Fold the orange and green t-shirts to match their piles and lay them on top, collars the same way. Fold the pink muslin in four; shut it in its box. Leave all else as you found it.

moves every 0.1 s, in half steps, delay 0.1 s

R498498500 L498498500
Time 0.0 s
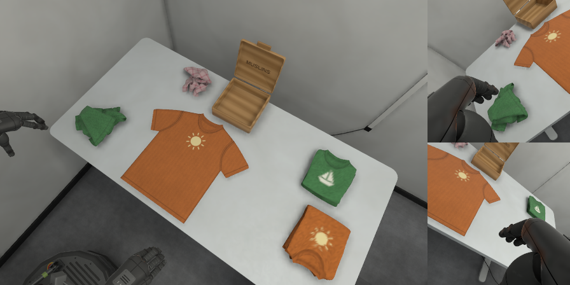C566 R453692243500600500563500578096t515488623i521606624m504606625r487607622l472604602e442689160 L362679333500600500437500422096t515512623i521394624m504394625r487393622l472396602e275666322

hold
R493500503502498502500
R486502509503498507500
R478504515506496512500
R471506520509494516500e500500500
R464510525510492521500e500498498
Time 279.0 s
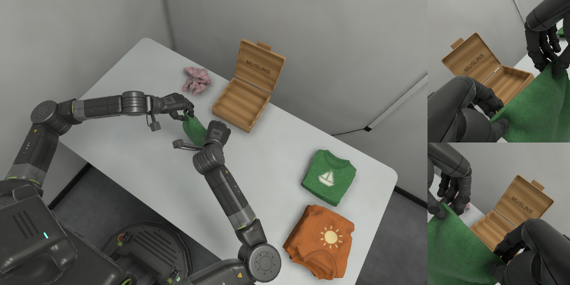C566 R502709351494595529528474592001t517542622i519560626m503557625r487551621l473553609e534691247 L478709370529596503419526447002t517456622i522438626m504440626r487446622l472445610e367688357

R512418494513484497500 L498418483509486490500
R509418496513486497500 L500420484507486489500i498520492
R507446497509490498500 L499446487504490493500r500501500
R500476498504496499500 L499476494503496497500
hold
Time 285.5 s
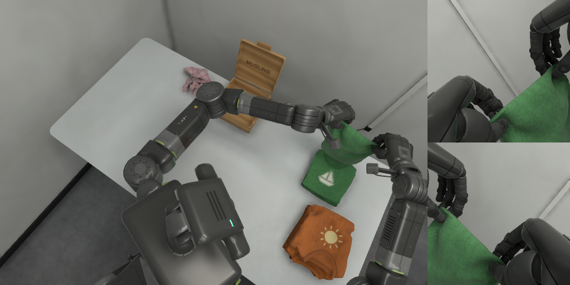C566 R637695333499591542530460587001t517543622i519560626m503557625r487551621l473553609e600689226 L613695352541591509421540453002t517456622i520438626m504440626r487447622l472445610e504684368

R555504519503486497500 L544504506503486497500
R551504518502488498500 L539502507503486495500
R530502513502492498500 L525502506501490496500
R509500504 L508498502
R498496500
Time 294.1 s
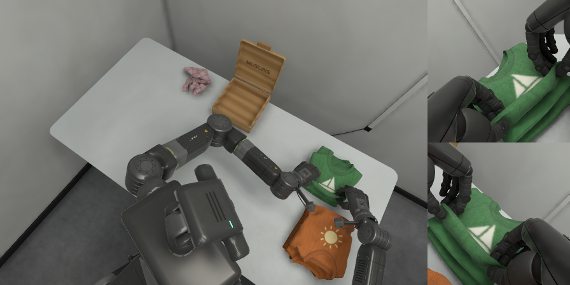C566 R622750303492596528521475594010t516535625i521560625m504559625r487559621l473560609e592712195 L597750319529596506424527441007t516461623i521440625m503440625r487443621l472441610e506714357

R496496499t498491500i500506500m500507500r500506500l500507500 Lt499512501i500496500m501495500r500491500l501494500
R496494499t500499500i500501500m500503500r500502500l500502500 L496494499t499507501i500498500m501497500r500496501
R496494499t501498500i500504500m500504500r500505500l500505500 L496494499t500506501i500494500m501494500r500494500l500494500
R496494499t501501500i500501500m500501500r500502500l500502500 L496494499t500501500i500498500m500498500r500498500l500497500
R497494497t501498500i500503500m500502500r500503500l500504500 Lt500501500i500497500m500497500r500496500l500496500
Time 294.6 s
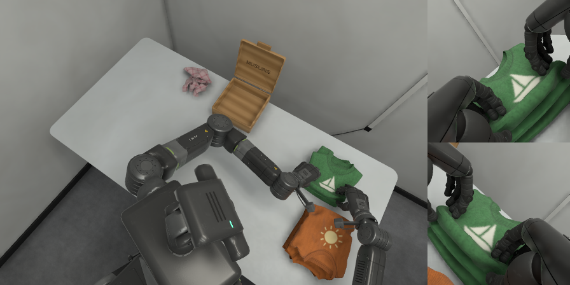C566 R622749302492596528521475595021t515529625i521565625m504565625r487565621l473567610e592712195 L596749319529596506424527441023t515472625i521435625m504434625r487435621l472433610e506714357

Rt500499500i500501500m500501500r500501500l500501500 L497494497m500499500r500498500
R496494499t500497500i500503500m500503500r500503500l500503500 L497494497t500503500i500497500m500498500r500497500l500496500
R494492499t500499500i500501500m500501500r500501500l500501500 L497492497t500502500i500499500l500498500e504492501
R495490497t500496500i500503500m500503500r500504500l500503500 L497492497t500503500i500497500m500497500r500497500l500497500
R497490497t500499500i500501500m500501500r500501500l500501500 L497490497i500499500m500499500r500498500l500499500
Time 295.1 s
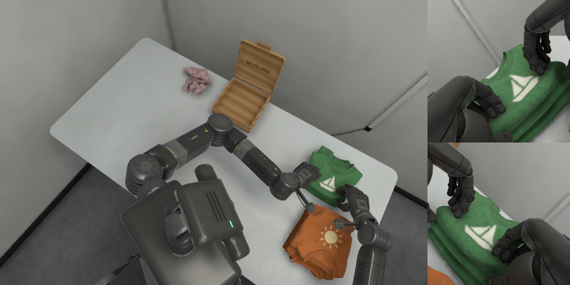C566 R621748302492596528521475594026t515526625i521568625m504568625r487568621l473570610e592711194 L596748318529596506424527441028t515474624i521432625m504432625r487431622l473429610e506713357

R497488497t500497500i500503500m500503500r500503500l500503500 L495488497t500503500i500497500m500498500r500497500l500498500
R495482497t500499500i500501500m500501500r500501500l500501500 L495482497t500502500i500499500r500499500
R495478495t500497500i500503500m500502500r500503500l500503500 L495478497t500502500i500498500m500498500r500498500l500498500
R495476495t500499500i500501500r500501500l500501500 L495478495
R495478497t500497500i500502500m500502500r500502500l500502500 L495478495t501502500i500498500m500498500r500498500l500498500
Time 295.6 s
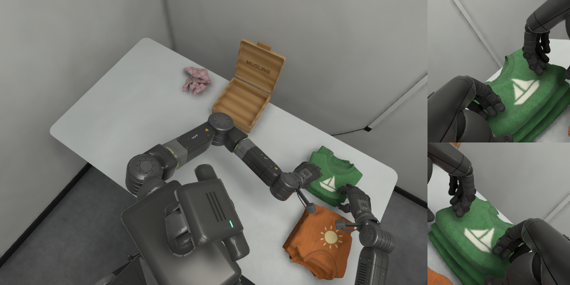C566 R621744300492596528521475594033t515523625i521571625m504571625r487572621l473573610e592710192 L595744317529596506424527441033t514477624i521429625m504429625r487428622l473427610e507712357

R495476497t500499500m500501500 L495476495
R495464495t501498500i500502500m500502500r500502500l500502500 L495464497i500498500m500498500l500498500
R493448494i500501500m500501500r500501500 L495450497t500501500r500499500e512474503
R493440494t500498500i500502500m500502500r500501500l499502500 L493440494t500501500r500499500e514468503
R493438494t500499500i500501500m500501500 L493438494t500502500i500499500m500499500r500498500l500498499e514468501
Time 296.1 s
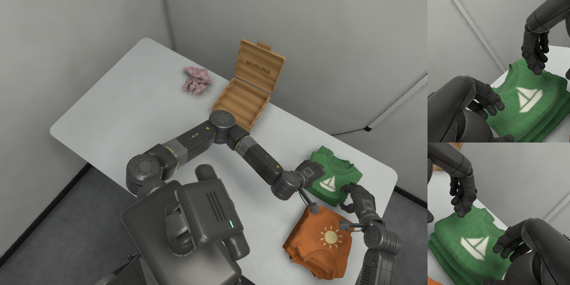C566 R620734299492596528521474594037t515521625i521573626m504573625r487573621l473575610e593706191 L594734316529596506424527441037t515479624i521427625m504427625r487427622l473425610e509707358

R493436494t500498500i500501500m500502500r500502500e507472497 L493438494i500499500e513470499
R493440494i500501500m500501500e507472497 L495440493l500499500e513470497
R495458497 L495456495
R496482499 L496482499
hold
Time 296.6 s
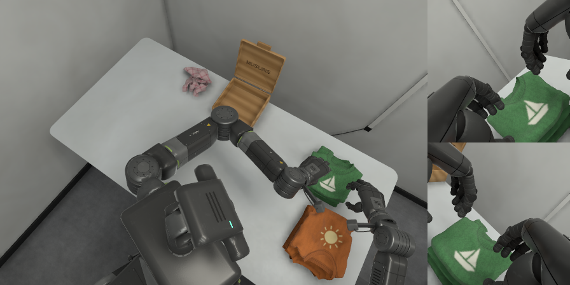C566 R619723298492596528521475594040t515519625i521574626m504574625r487575621l472576610e594701190 L593723314529596506424527441039t515480624i521426625m504426625r487425622l472423609e512701358

hold
hold
R525512516499502494500 L496514526503498503500
R554528531499504487500 L494530552509496506500
R566538542497504485500 L493540566510496509500
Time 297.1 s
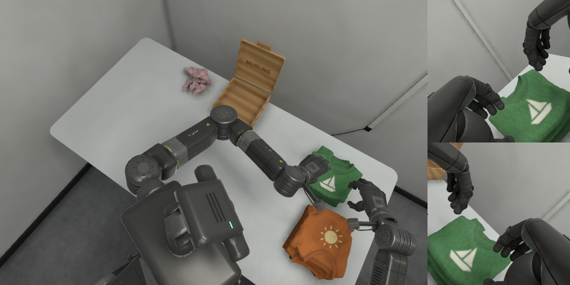C566 R625726301496596527521474594040t515519625i521574626m504574625r487575621l472576610e595702195 L593726319527596509424527441039t515480624i521426625m504426625r487425622l472423609e510702359

R568536542497504485500 L493538566510496509500
R567536540498504483500 L492538564510496509500
R566536536498504483500 L492536562512496509500e480500518
R567536538498504483500 L492536564512496509500e481498518
R567536538498506483500 L494536564510496509500e482500514
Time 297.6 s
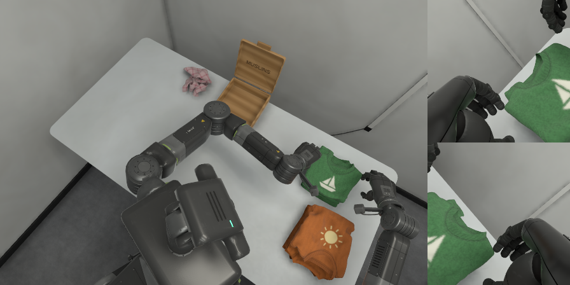C566 R643736311509596525520474594040t515519625i521574626m504574625r487575621l472576610e597706210 L592736337518596519424526441039t515480624i521426625m504426625r487425622l472423609e504703365

R567538540496506483500 L493538566510496509500
R561534537497504485500 L493536558510496509500
R540536523498502489500 L493540537
R515538507 L497540514
R500540500 L498538500
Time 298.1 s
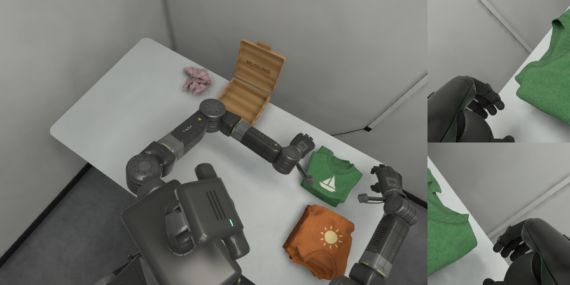C566 R656747318519596522520474594040t515519625i521574626m504574625r487575621l472576610e596708224 L591747349512596526424525441039t515480624i521426625m504426625r487425622l472423609e500706367

R496540499 L498538498
R498538500 L498540498e501516494
R496536501 L498538500
R491522504 L505522497
R484506507e500498500 L510506490
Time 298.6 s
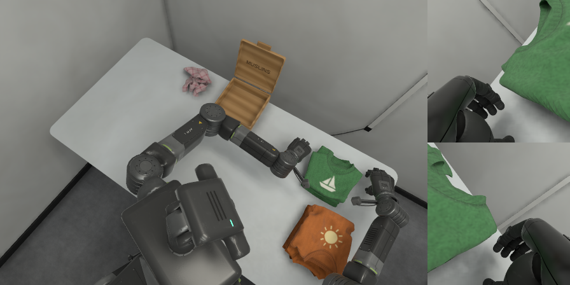C566 R656756319519596522520474594040t515519625i521574626m504574625r487575621l472576610e594712225 L591757348512596526424525441040t515480624i521426625m504426625r487425622l472423609e500710365

R482498508 L513496489
R481494510 L513498489
R479498512 L515498489
R479498512 L514498491
R481498510 L514496491
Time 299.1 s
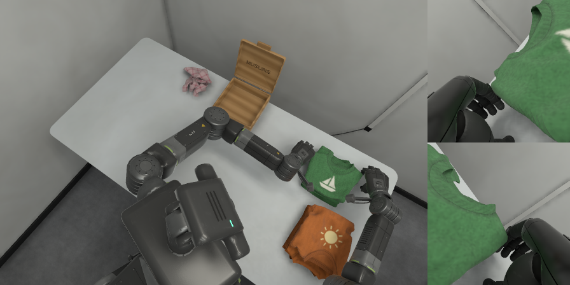C566 R652757321519596522521474594040t515519625i521574626m504574625r487575621l472576610e594712224 L596757345512596526424526441040t515480624i521426625m504426625r487425622l472423609e504710361

R481496510 L514496491
R479496510 L515496489
R481496510 L512498491
L508498494
hold
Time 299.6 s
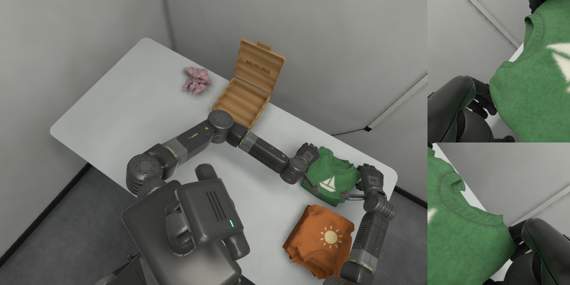C566 R648756323520596522521474594040t515519625i520574625m504574625r487575621l472576610e594712224 L599757344512596526424526440039t515480624i520428625m504426625r487425622l472423609e507711358

Li501498500
R493496503
Ri501501500 Li501497501
Li501496501
R498496500i502501500 L494496501
R505496495 L486496507
R512496491 L479496512502502500500i501497500
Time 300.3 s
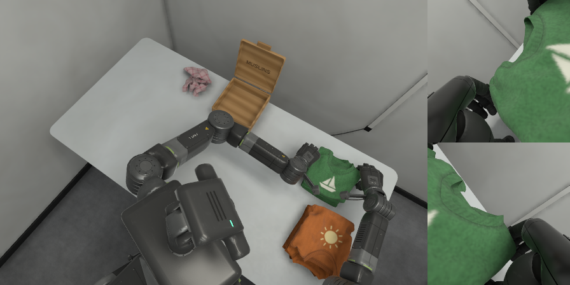C566 R649756323519596522521474594040t515519625i522575625m504574625r487575621l472576610e594712224 L599756344512596526424526441040t515481624i521424626m504426625r487425622l472423609e506711359

R517496488 L476496513i500501500
R517494488i499500500 L476496513
R518494486500500500500 L476494513e486492517
R511486486 L479484510
R504468484 L485466503
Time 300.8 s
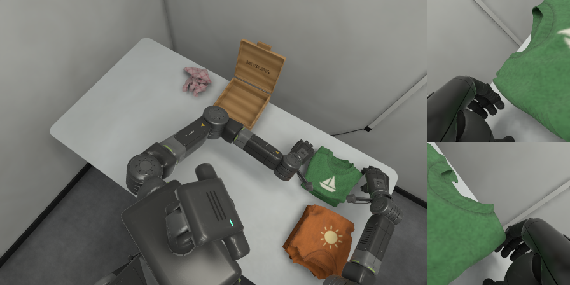C566 R653755319519596522521474594040t515519625i521575625m504574625r487575621l472576610e594712224 L593755347512596527423526441040t515481624i521425626m504426625r487425622l472423609e502709364

R497452485 L488454497
R495446485 L489450495
R495448485 L487450493
R495450485 L489450495
R487448476 L485446486e505472505
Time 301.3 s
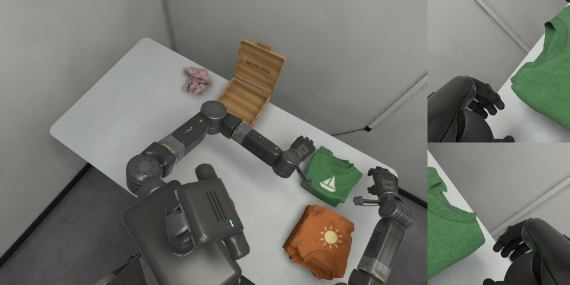C566 R653743316519596522521474594040t515519625i521575625m504574625r487575621l472576610e596707218 L591743346512596527423526441040t515481624i521425626m504426625r487425622l472423609e501705366

R472442459 L476442472
R462436442e504474427 L471438458
R457438437e503472425 L468440452
R458438439 L469438454
R458440441 L471440456
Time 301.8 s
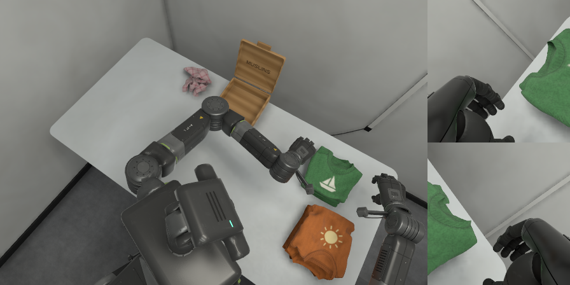C566 R645728302520595522521474594040t515519625i521575625m504574625r487575621l472576610e597701200 L584728336512596527423526441040t515481624i521425626m504426625r487425622l472423609e504699366

R460438442 L471438456
R458438441 L469438454e524462487
R468450454 L475452464e519460490
R483472478 L486476482e509474496
R493494496 Le502494500
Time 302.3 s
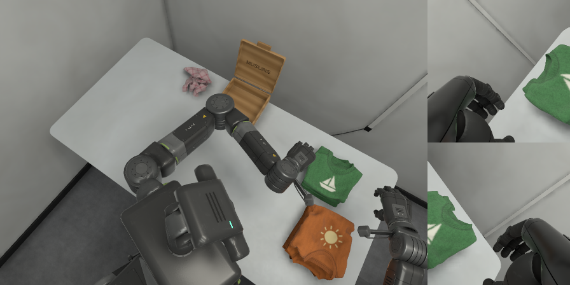C566 R636716289520595523521474594040t515519625i521575625m504574625r487575621l472576610e594696187 L578716326512596527423526441040t515481624i521425626m504426625r487425622l472423609e509691363

hold
hold
hold
hold
R498496500 L497496497
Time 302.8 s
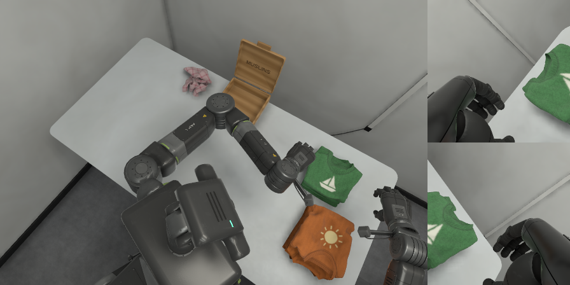C566 R636716290519596522521474594040t515519625i521575625m504574625r487575621l472576610e594696187 L578716326512596527423526441040t515481624i521425626m504426625r487425622l472423609e509691363

R498496500
L498496500
hold
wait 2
B500503502
B498511510
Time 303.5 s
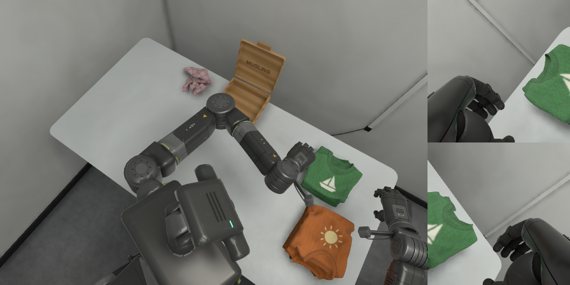C566 R636716290519596522520474594040t515519625i521575625m504574625r487575621l472576610e594696187 L578716326512596527423526441040t515481624i521425626m504426625r487425622l472423609e508691364

L495498503500500500500 B495522521
B493533531
B491543539
B489552548
L496498499 B487558554
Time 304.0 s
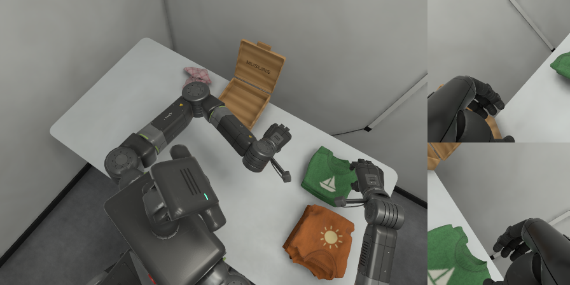C566 R615716323516596525508474596040t515519625i521575625m504574625r487575621l472576610e586696216 L552716352508596528431526432040t515481624i521425626m504426625r487425622l472423609e479691380

R498498498 B486562558
B485563558
B485563558
B486561556
B488554550
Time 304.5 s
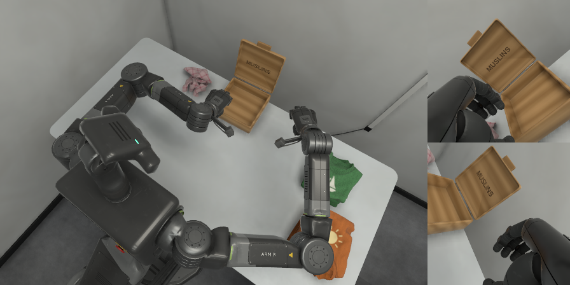C566 R568716372511596527487474596040t515519625i521575625m504574625r487575621l472576610e564696261 L501716387502596529448526419040t515481624i521425626m504426625r487425622l472423609e424690398

B489548545
B491539537
B494529527
B497518517
B499507507
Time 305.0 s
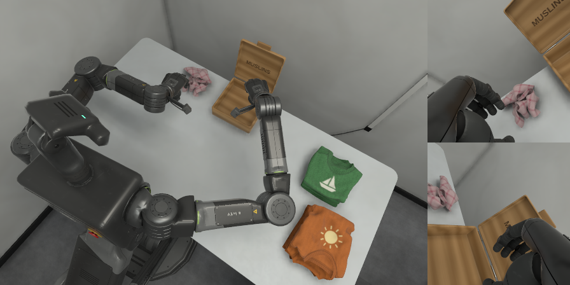C566 R537715396507596528476474594040t515519625i521575625m504574625r487575621l472576610e547696285 L468716402499596529458526413040t515481624i521425626m504426625r487425622l472423609e391691403

hold
hold
hold
hold
hold
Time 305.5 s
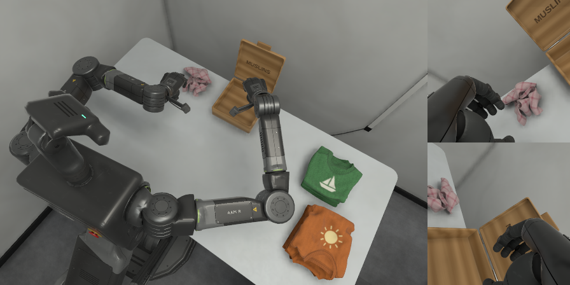C566 R538716396507596528476474593040t515519625i521575625m504574625r487575621l472576610e547696285 L469716402498596529458526413040t515481624i521425626m504426625r487425622l472423609e391691403

hold
hold
R492498500i500499500r500499500 L496500501500502500500i500501500
R463506510497504503500 L481506520497510497500
R429516523496508507500t500502500 L464516539493518494500t500499500r500501500l500501500
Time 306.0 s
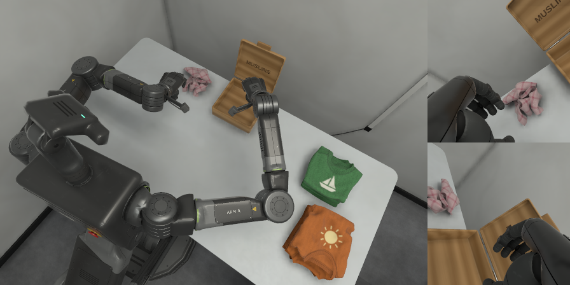C566 R535716396506596528477474594040t515519625i521574625m504574625r487575621l472576610e546696286 L468716403500596529456525414040t515481624i521426626m504426625r487425622l472423609e387691404

R409520530496510509500t500501500m500499500 L453520551491522494500
R407520530494512509500t500501500r500499500l500499500 L453522551489522493500i500501500
R410520527494512509500i500499500 L456520549489522493500m500501500
R412520525496510509500t500501500 L458522548491524494500m499500500r500501500l500501500e404510497
R412520527496510509500m500499500 L458520550491524494500t500499500m500501500
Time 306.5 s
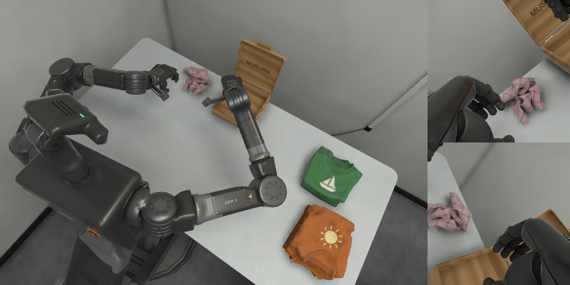C566 R512723404500597523488477597038t515520625i521573625m504574625r487574621l472576610e543701299 L457723416509598519440521423038t515480624i521427626m504427625r487426622l472424609e362696406

R412520527496510509500r500499500 L456520549491522494500t499500500i500501500r500501500
R409522529494510509500i500499500e469516563 L456520549491522494500t500499500m500501500
R412520527494510509500t500501500l500499500 L458520550489522493500r500501500l500501500
R412520527496510509500m500499500 L458522550489522493500t500499500m500501500
R419520524496510509500 L461520546491522494500
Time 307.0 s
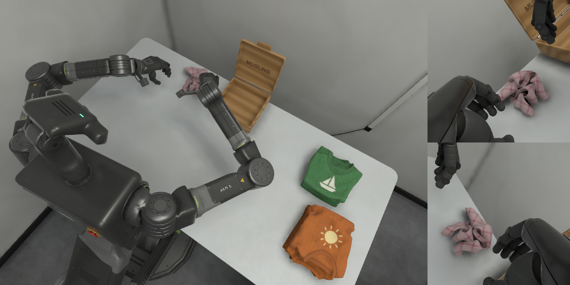C566 R489729412494598518499481598036t515521625i521572625m504573625r487573621l472575610e534706315 L447729429517598507427517434036t515479624i521428626m504428625r487427622l472426609e343698402

R447512515 L475510529495514495500
R481502504500504502500 L491502510
R498498498
hold
hold
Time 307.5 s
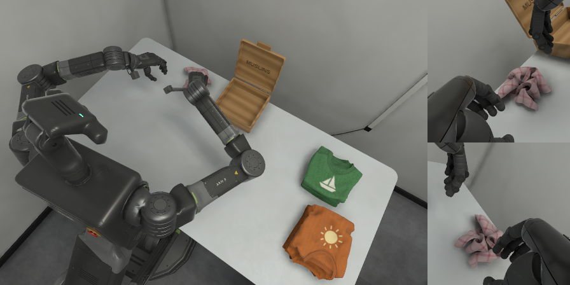C566 R482730414492598517503483598035t515522625i521572625m504572625r487573621l472575610e531708320 L444730433519598504423518439036t515479624i521428626m504428625r487428622l472426609e339698401

R500498498
hold
R502500498 L500498498
hold
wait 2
R517500506498494502500t500501500i500499500m500499500r500499500l500499500 L529518509495490505500t500499500i500501500m500501500r500501500l500501500
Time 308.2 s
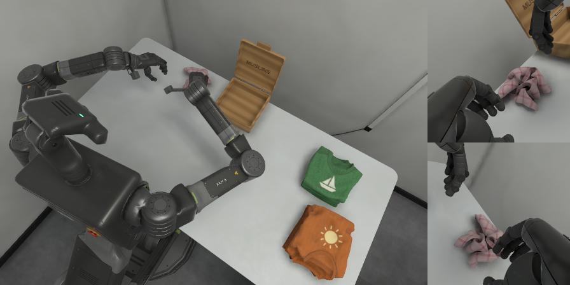C566 R482731414492598517503483598035t515522625i521572625m504572625r487573621l472575610e531708319 L444730433519598504423518439036t515479624i521428626m504428625r487428622l472426609e339698401

R532502513493488505500t500502500i500498500m500498500r500498500l500498500 L555536521490478508500t500498500i500502500m500502500r500502500l500502500
R543504520493486505500t500505499m500499500 L572548525488472509500t500496499i500503499m500501500
R541506520493486505500t500502500i500498500m500498500l500498500 L570546526488472509500t500498500i500502500m500502500r500502500
R537504517493486505500t500504499i500498500m500499500r500499500 L568544524488472509500t500497500i500502500m500501500r500501500l500501500e600508511
R533500516493488505500t500499500i499500500m499500500 L563542522490474510500t500494499i500504499
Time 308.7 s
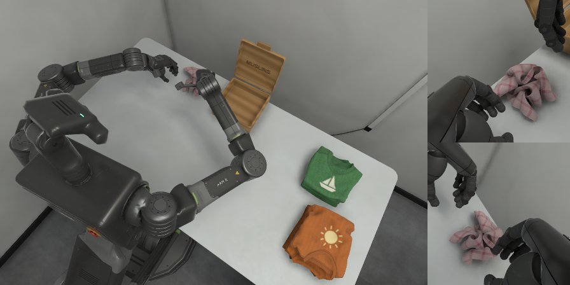C566 R490732418487599510493489599030t515525624i521570625m504570625r487571621l472572610e531706320 L458741439512599497436505424030t515476624i521431625m504430625r487430622l472428609e362702405

R521500509495492503500i500500501m500499500 L544544514494484507500t500500501i500499500
Ri500501500m500499500 L519546504t500502500i500499500
Rm501500500 L506548501
R496496499i500500499 L504548501
L506546499
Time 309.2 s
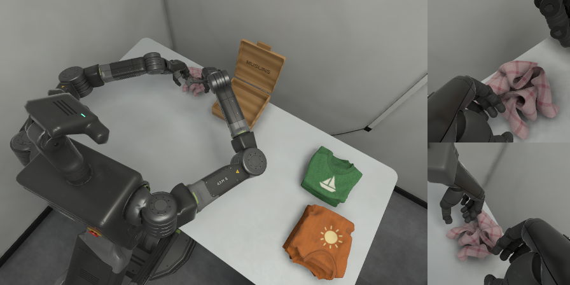C566 R494733420485599507488491599030t515524624i521570625m504569625r487570621l472572610e531705321 L466753442508599494443500418030t515476624i521431625m504430625r487430622l472428609e371706404

L506546499
R500498498m499500500 L504528501
hold
hold
hold
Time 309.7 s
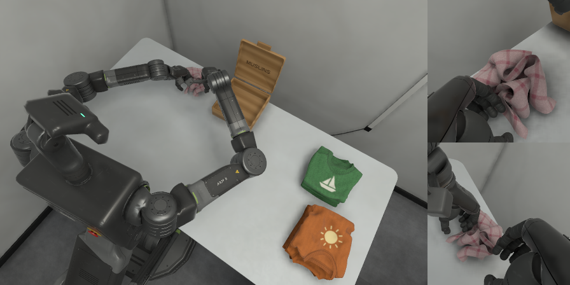C566 R494733420485599507488491599030t515524624i521570625m504570625r487570621l472572610e531705321 L468761442508599494443500418030t515476624i521431625m504430625r487430622l472428609e373710402

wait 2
L498500498
L498502498
L500504498
L500504498
L500506498
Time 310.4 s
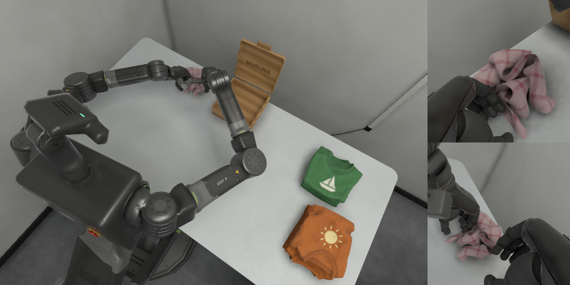C566 R494733420485599507488491599030t515524624i521570625m504570625r487570621l472572610e531705321 L468762442509599494443500418030t515476624i521431625m504431625r487430622l472428609e373710402

L498506498
hold
Li500499500
L499506496m500499501
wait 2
L497486497r500503500l500503500
L497472493498500502500t500494499i500503500m500500501r500505500l500505500
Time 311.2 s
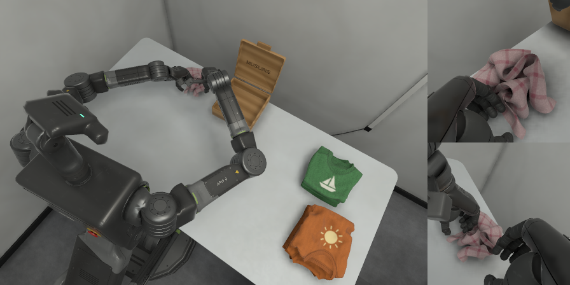C566 R494733420485599507488491599030t515524624i521570625m504570625r487570621l472572610e531705321 L468762442509599495443501418030t515476624i521431625m504431625r487430622l472428609e373710402

L500460490t501487497i500506499m500503499
L504460484t502481495i499510498m500505498r500503500
L501474488t500502501i500499500m500501500r500499500l500499500
L499490494t499509503r500497500l500497500
Lm500499501
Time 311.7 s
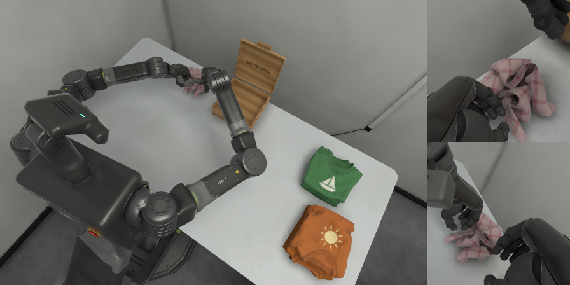C566 R494733420485599507488491599030t515524624i521570625m504570625r487570621l472572610e531705321 L468755439508599494443500418015t516465622i521436624m504433624r487434622l472432610e373708403

hold
hold
L503502495
L507508489500498498500
L507516489
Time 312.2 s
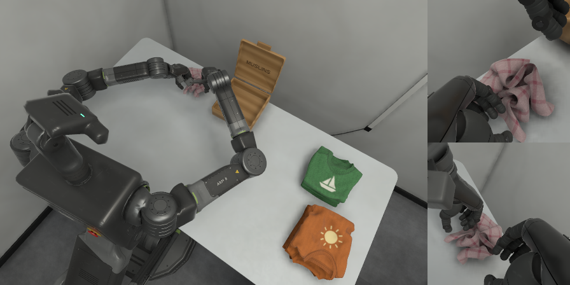C566 R494733420485599507488491599030t515524624i521570625m504570625r487570621l472572610e531705321 L469756439509599494444500417026t515473625i521433625m504433625r487432622l472430609e373708403

L501518494
L498520498
L497518497
L498512498
hold
